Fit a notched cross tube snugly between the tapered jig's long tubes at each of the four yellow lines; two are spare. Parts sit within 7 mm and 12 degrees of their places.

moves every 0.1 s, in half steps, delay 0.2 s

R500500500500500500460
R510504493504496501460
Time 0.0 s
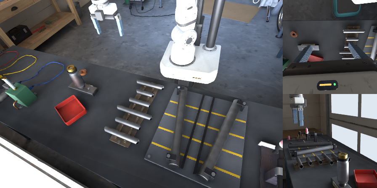C550 R453600428500600500593500462110e540534458

R524512484510492501460
R545522471518482507460
R565532460530472512460
R580538450537462519460
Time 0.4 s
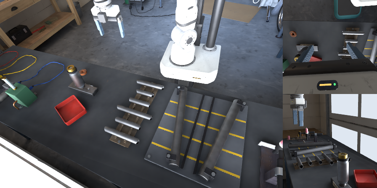C550 R458603424498600508595505469090e543534459

R582542443537452525460
R581544440534446531500
R581544437529440534500
R580546433526436534500
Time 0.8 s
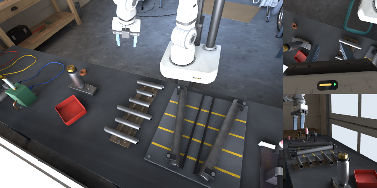C550 R476612413472591530596527507054e549534464

R579548431523434534500
R573556431521432532500
R566560433520434531500
R555564442519444527500
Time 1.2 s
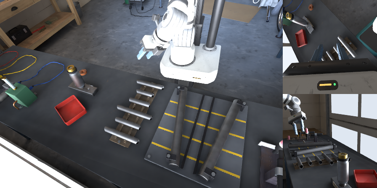C550 R492622398436574522570544556041e547534465

R542566452519456518500
R527568467526472511500
R511570483535490504500
R498564490531500500500
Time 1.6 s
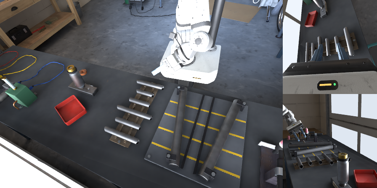C550 R502636388421560508540541582041e546535448

R489554497
R489534503503500500500
R494514503
hold
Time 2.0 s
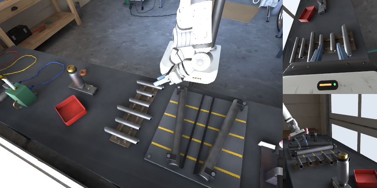C550 R501648387420558517540529587041e546538432

R500500500
hold
R492510500501500496500
R480526503501500490500
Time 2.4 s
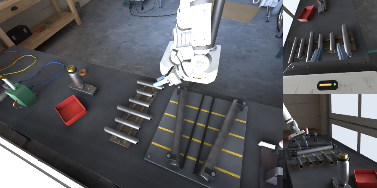C550 R500648387420558517539529587041e546538431

R468542505503500483500
R458554506504500479500
R453556507504500482500
R456554510504498484500
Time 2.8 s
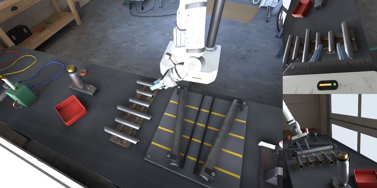C550 R494656388428566518543522588041e542540428

R463544509503498489500
R469534509
R476526507
R483520506
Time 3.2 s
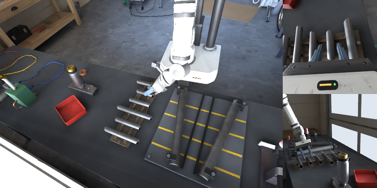C550 R486666390433572519544517588041e536542421

R489512503
hold
R500500500
hold
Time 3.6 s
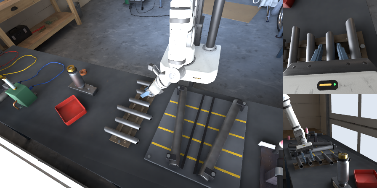C550 R483669391433572519544517588041e534544419

R500500500500500500474
hold
hold
hold
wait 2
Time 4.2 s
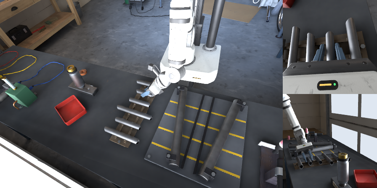C550 R483670391433572519544517588025e534544419

hold
R500482500
R500458500
R506434494
R513420484
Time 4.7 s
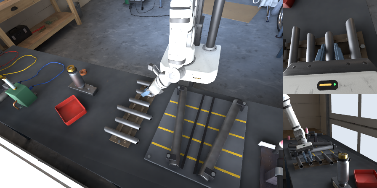C550 R483667391433572519544517588025e535542423

R525432463499502504500
R539456437497502511500
R549478419497500517500
R553492412497500520500
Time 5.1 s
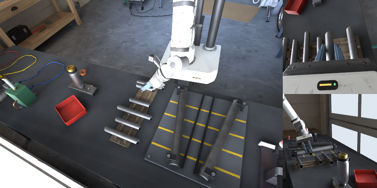C550 R487652385432571519544519588025e540539429

R554498410496500518500
R556500409494500517500
R556500412496500513500
R556502412499498507500
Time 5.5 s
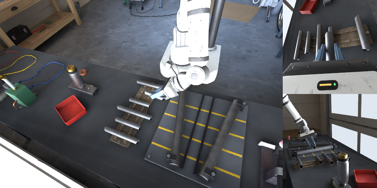C550 R499651366423561518541527587025e546545414

R557506410500498500500
R559508412500500494500
R560508413501500490500
R560510413503500483500
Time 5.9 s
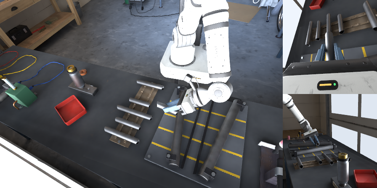C550 R511651346420558517539529587025e552554401

R560512413503498480500
R559512412503498480500
R550510426503500483500
R539508443501500487500
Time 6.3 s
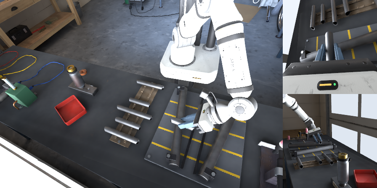C550 R524654327428567518542522588025e556563390

R524504467
R510500487500498497500
hold
hold
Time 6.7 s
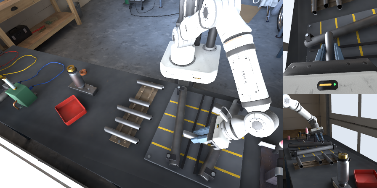C550 R532656316433572519544518588025e558568385

R499504501
R500524500
R500546500
R499554496
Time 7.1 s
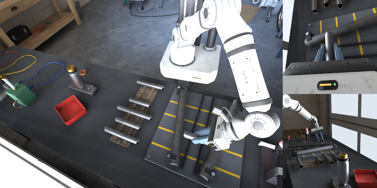C550 R532656316433572519544517588025e558568386

R496548490
R488532477
R484516465
R480506458
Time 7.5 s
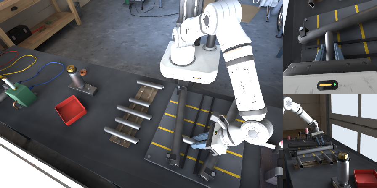C550 R531667315433572519544517588025e558575380

R478500459
R481498468
R488500477
R490498485
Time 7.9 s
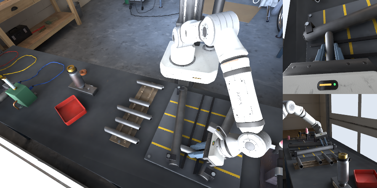C550 R527668306434572519544517588025e556582375

R490498487
hold
R491498492
hold
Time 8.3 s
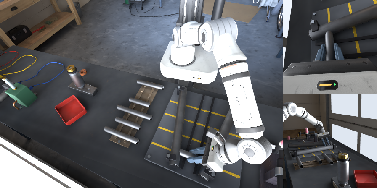C550 R526669303434572519544517588025e556584374

hold
R491498494499498501516
R493498496
R494498497
R500498503
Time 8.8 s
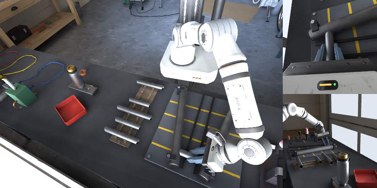C550 R526668303434572519544517588028e555584374

R507482504
R509464506
R510440510
R507426515500500503500
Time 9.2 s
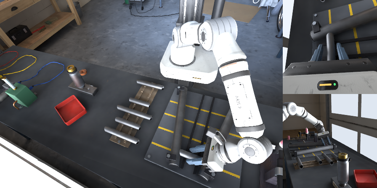C550 R526665303433572519544517588041e556581375

R487430524500502506500
R465446533503502508500
R440468542504502513500
R424484549506502514500
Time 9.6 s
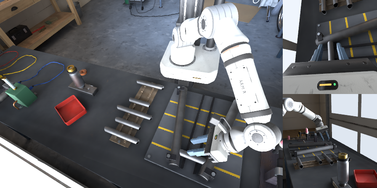C550 R523651308431570519543518588041e555573382

R417496553506502514500
R417500553507502513500
R417504553509502508500
R416506552510502504500
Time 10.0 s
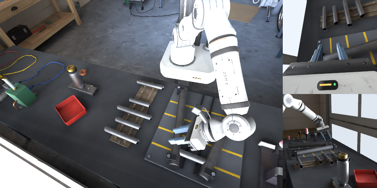C550 R506649320424561523543519588041e548566386

R417508553510502501500
R417510553510502498500
R420512553508502497500
R424512549507500496500
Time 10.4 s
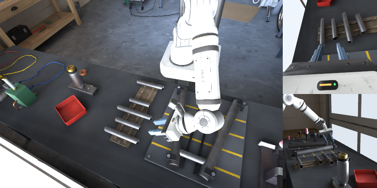C550 R488651331424559529544513589041e539563390

R440512539
R458508526501500499500
R480502514
R494500506
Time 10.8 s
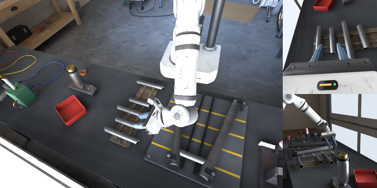C550 R475653340426559531544509589041e533561393

hold
hold
R487516507504500490500
R475534514505500480500
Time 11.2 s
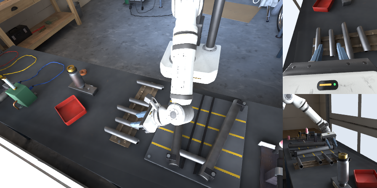C550 R474654340426559531544509589041e532561393

R463548520505500474500
R462552522504500476500
R465546522503500483500
R472536517
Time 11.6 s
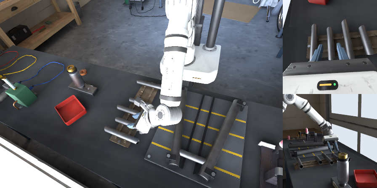C550 R467663344436570533545498589041e525563393

R479524513
R485516510
R490510504
hold
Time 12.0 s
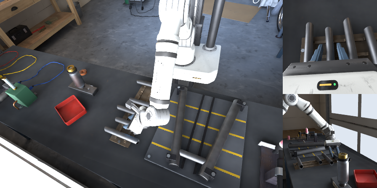C550 R462669347439571534545496589041e521565392

hold
hold
R501498501500500500473
hold
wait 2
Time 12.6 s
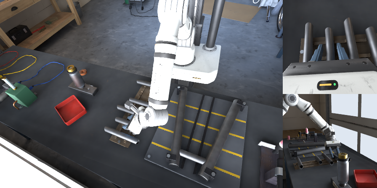C550 R462669347439571534545496589040e521565392

hold
hold
R500496500
R500474500
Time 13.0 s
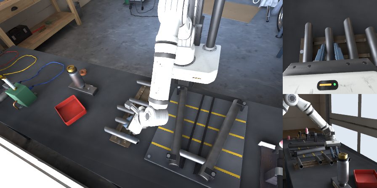C550 R462669347439571534545496589025e521565392

R500448500499500501500
R507434499490498504500
R517432494484494504500
R528444491489482503500
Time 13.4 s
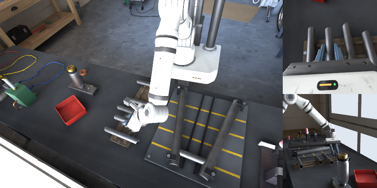C550 R462660347437572531544499590025e523560397

R539462488494470500500
R549480484500454497500
R555488484504440496500
R556496483508428494500
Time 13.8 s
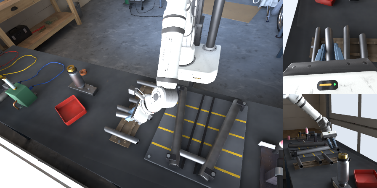C550 R470652344433573513523504597025e530551407

R558500481508420494500
R561500481507416493500
R563500481506414494500
R563500481506416497500
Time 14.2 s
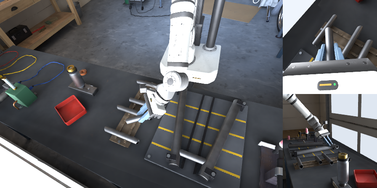C550 R483652340439576478466499594025e536544419

R565502482506418497500
R565502485504418499500
R566502487503420500500
R565504488503422500500
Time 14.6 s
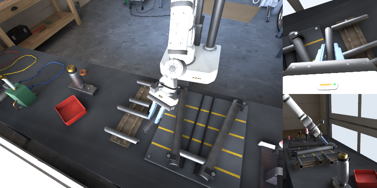C550 R497652337464578450417497555025e537540429

R565504488501424499500
R564502490499422499500
R565504491496420499500
R566504492496420499500
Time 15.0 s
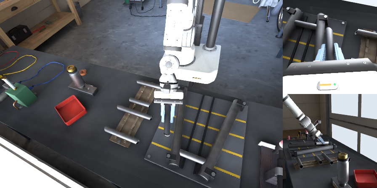C550 R510653335493579439400497508025e536539431

R566504492494420497500
R566504495493420496500
R566504495493422496500
R564504495494432494500
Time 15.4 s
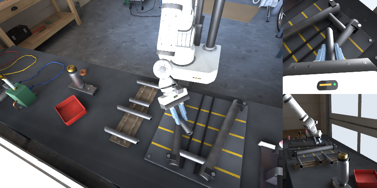C550 R527654334535576445418498443025e531542425

R561504495494442494500
R555504495496458496500
R548504497497470497500
R530502498499484499500
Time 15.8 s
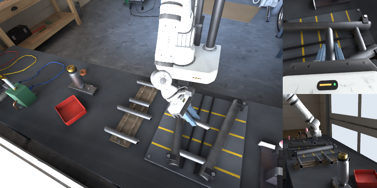C550 R541655333558573463450497414025e529546416

hold
hold
hold
R503524500
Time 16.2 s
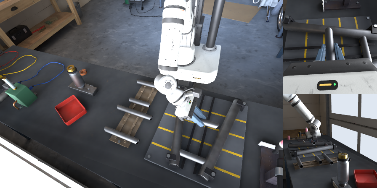C550 R545655333561572467456497410025e530547414

R504548501500500497500
R503556497
R496548490
R488532477
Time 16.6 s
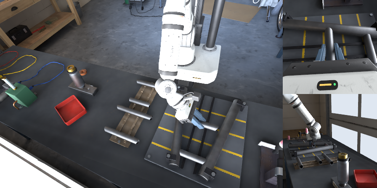C550 R545664333562571467456497410025e528550408

R481516465500502500500
R478506459
R480502461
R483502466
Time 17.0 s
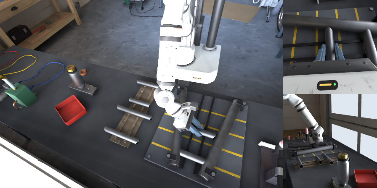C550 R542668327562571467455498411025e526554403

R488502475
R493502482
R494502486
R496502493
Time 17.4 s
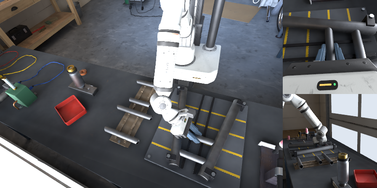C550 R539668320562571467455498411025e524558399

hold
hold
R499504496499500501516
hold
R500504497
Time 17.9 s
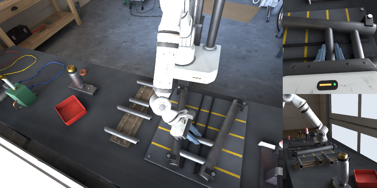C550 R539668320562571467456498410025e524558398

R500498503
R489482511
R473468516
R455450526
